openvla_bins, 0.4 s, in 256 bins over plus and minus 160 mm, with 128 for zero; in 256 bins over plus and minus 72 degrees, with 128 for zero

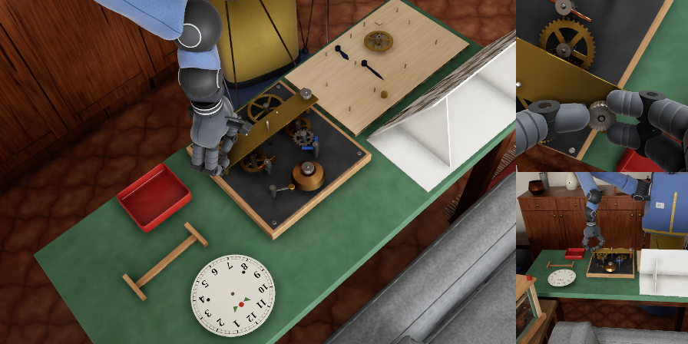R -79 -32 1234, 9 53 85, -44 78 -44, 14, tips 0 -23 158, 15 13 160, -15 15 160. Camera 1929, -10 -53 -84

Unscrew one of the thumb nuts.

128 128 128 129 132 133 31 128 121 130 128 134 129 128 134 130
